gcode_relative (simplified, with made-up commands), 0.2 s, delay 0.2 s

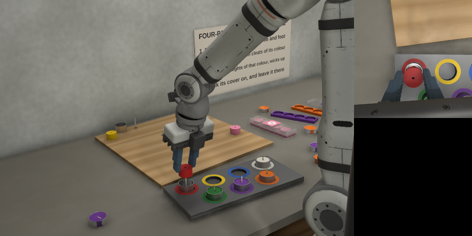R 433 97 85, 27 0 -96, 0 -100 0, 33. Base. Camera -315 558 529, 81 -48 -35, -53 -84 -6

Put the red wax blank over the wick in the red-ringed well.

G91 G1 X-0.1 Y0.4 Z-6.4 A0.0 B0.0 C0.0 S31.1
